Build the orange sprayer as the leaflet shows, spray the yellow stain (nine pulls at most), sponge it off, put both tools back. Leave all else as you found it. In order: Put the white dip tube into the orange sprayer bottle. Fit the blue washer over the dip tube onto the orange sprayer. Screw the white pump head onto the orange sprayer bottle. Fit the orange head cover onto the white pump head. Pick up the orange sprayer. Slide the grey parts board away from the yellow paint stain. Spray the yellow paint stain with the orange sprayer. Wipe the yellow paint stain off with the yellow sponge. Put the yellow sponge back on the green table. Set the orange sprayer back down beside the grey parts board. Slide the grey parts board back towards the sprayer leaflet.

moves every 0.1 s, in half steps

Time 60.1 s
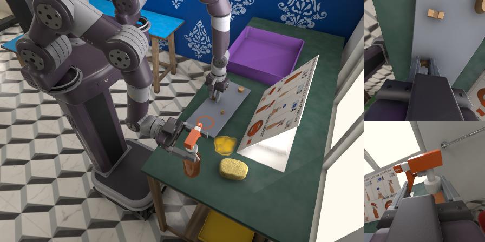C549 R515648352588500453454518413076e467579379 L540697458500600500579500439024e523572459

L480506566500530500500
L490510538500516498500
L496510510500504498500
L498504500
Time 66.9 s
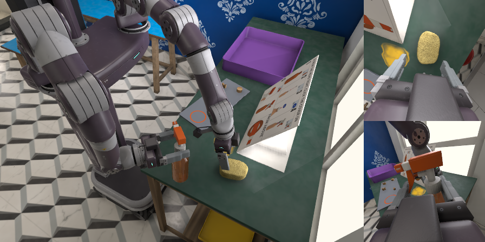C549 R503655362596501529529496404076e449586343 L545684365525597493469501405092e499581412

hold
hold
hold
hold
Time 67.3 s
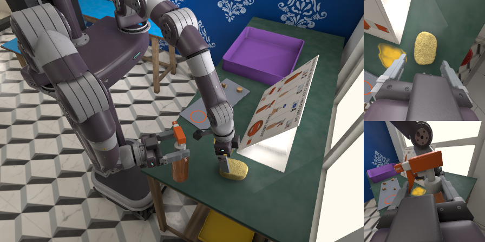C549 R503655362596500529529496404076e449586343 L545684365525597492469500405092e499583411

L498500502
hold
hold
hold
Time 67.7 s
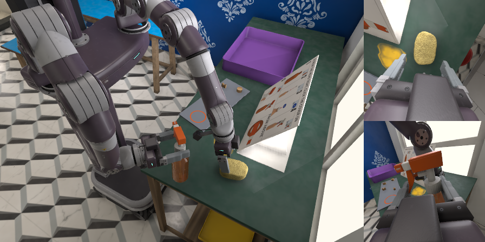C549 R503655362596500529529496404076e449586343 L545684365525597492469500405092e499583411

hold
hold
R502498506 L500498504
L500496506
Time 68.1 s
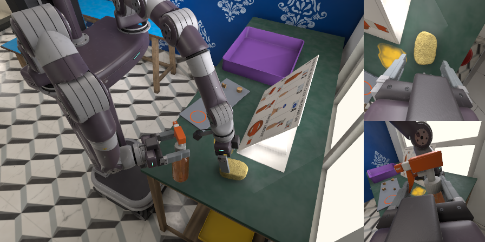C549 R504655363596500529529496404076e449586343 L545684365525597492469500405092e499583412

hold
hold
L500498502
L502502502
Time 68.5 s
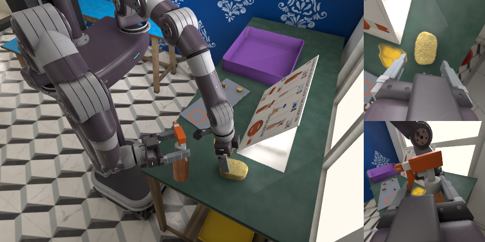C549 R504655363596500529529496404076e449586344 L545684365525597492469500405092e499582412

L510524498
L518548494500498500500
L524558494500496500500
L524556494
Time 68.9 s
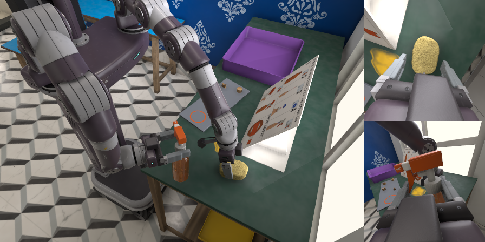C549 R504655363596501529529496404076e449586344 L550695363524597493471500404092e501596412

L516540496
L506524500
L500510502
L500502502498500500460
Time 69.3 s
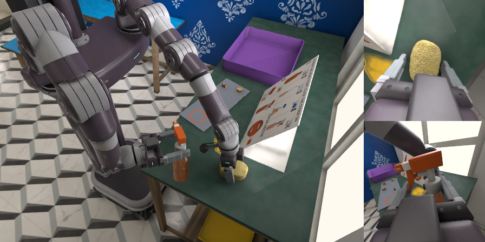C549 R504655363596500529529496404076e449586344 L551700363525597493471500404092e500607414

L500498502500500500460
L498498502500500500460
L498498502500500500490
L498500504500500500490
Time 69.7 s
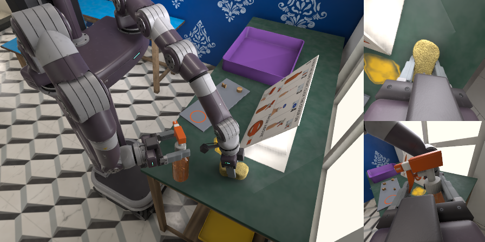C549 R504655363596500529529496404076e449586344 L551699363525597493471500404047e500608414

L498500504500500500490
L498500504500500500490
L498500504500500500490
L498496504500502500500
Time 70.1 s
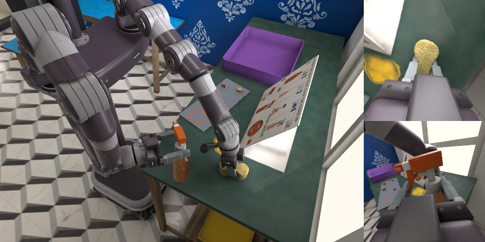C549 R504655363596500529529496404076e449586344 L551699363525597493471500404034e500608414

L496474504500520500500
L494452508498542500495
L488452516498558500500
L480468528500568500500
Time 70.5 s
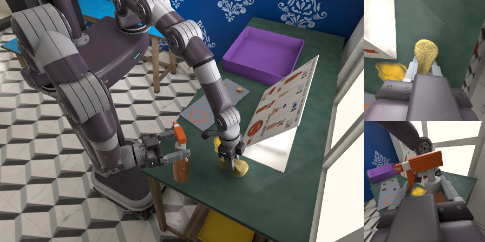C549 R504655363596500529529496405076e449586344 L550692364522596486445500416032e503592414

L478482534500572500500
L476494536500572500500
L474498538500572500500
L476498538502572500500
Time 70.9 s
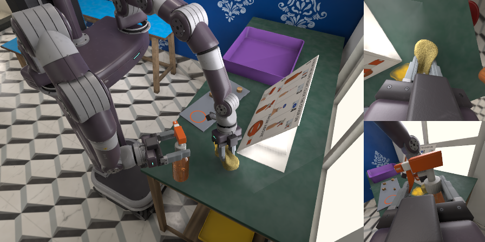C549 R504655363596500529529496405076e449586344 L544690372510596476407500464032e506582418

L474500538502574500500
L474502540500574502500
L476506540500574502500
L478512540500572500500
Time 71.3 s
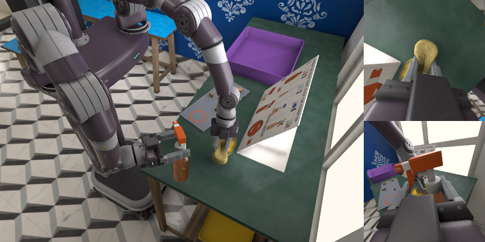C549 R504655363596500529529496405076e449586344 L539692380495597475402500519032e509581423

L480522546500564500500
L482528548500552500500
L490518532500528500500
L496504512
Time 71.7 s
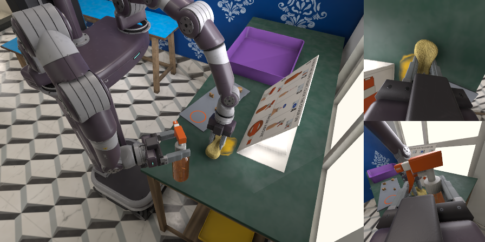C549 R504655363596501529529496404076e449586344 L536697388487597477412500548032e511585427

L498498504500502500500
hold
hold
hold
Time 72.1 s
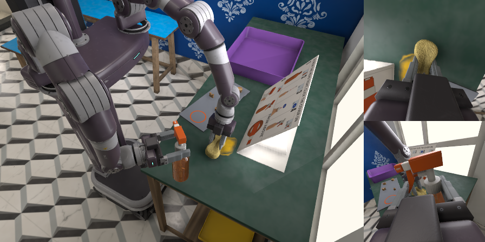C549 R504655363596500529529496404076e449586344 L536696388487597478413500548032e511585427

hold
L498508500
L496516500
L496520500
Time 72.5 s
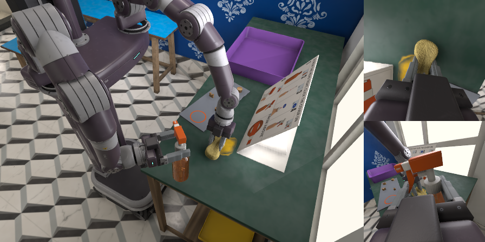C549 R504655363596501529529496404076e449586344 L536698388487597478413499548032e511587427

L500518506498498498500
L516514536
L536508570
L544506586
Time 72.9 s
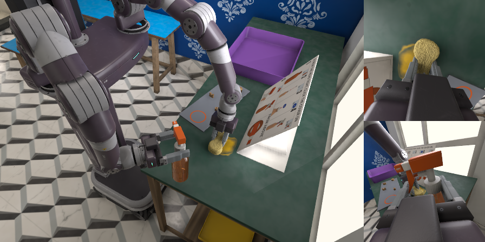C549 R503655362596500529529496404076e449586344 L540700394488596476412501548033e514588431

L540506580
L506506520
L470504456
L452504424
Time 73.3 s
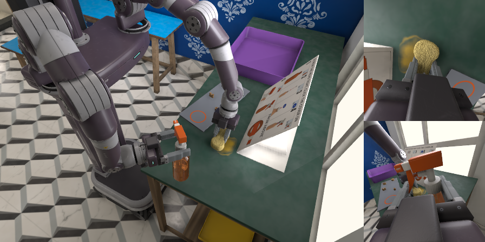C549 R504655363596501529529496405076e450586344 L541700396488597477412501548033e515588433

L454504426
L488504486
L524504550
L542504582
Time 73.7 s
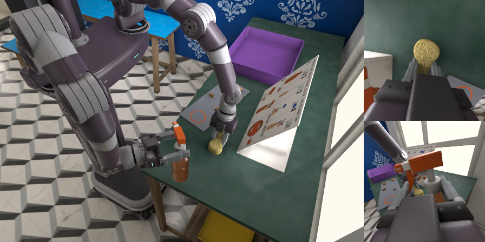C549 R503655362596500529529496404076e449586344 L541700396488596476412501548033e514588431

L550504580
L570504530
L580504474
L538504438
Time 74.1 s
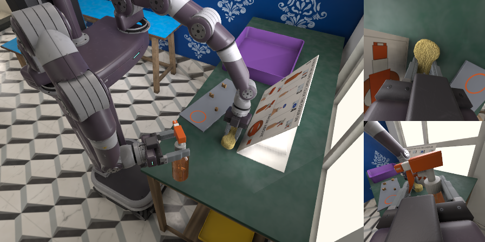C549 R504655363596501529529496404076e449586344 L555701399487597477412499548033e520595437

L484504420
L456502416
L454502428
L486504486
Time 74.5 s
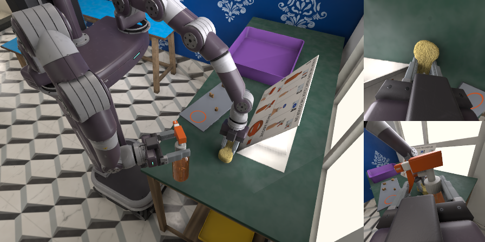C549 R504655363596500529529496404076e450586344 L549700384489597477412501548033e514598428

L524504550
L542504582
L540504580
L506504520
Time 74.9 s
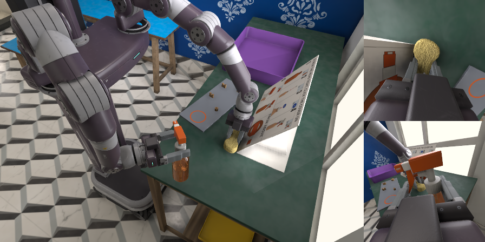C549 R504655363596500529529496404076e449586344 L555700397488596476412501548033e519597436

L470504456
L452504422
L450500418
L458478440500486500500
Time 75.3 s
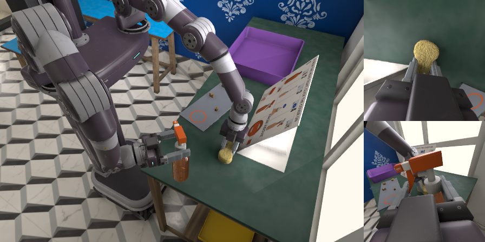C549 R504655363596500529529496404076e450586344 L547700382489597477411501546032e514598428

L472458466500470502500
L486454480498452502500
L494466484498436500500
L502474482500430500500
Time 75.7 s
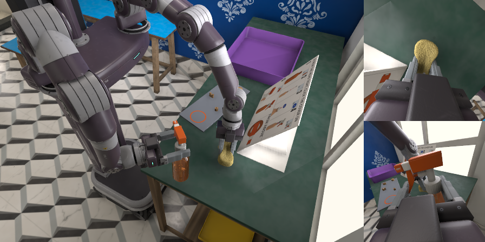C549 R504655363596500529529496404076e449586344 L545692376499597474400501506032e510586424

L506478478500430500500
L510482476500430500500
L510484476500430500500
L512486478500428500500
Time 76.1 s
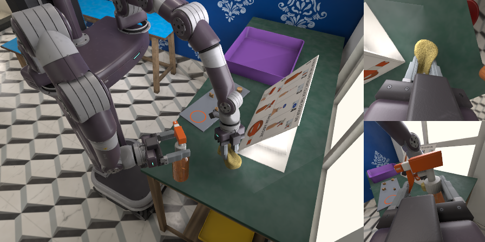C549 R504655363596500529529496404076e449586344 L547688371512597477411500454032e507582419

L512486476500428500500
L512486476500428500500
L510486480500428500500
L510486480498428500500
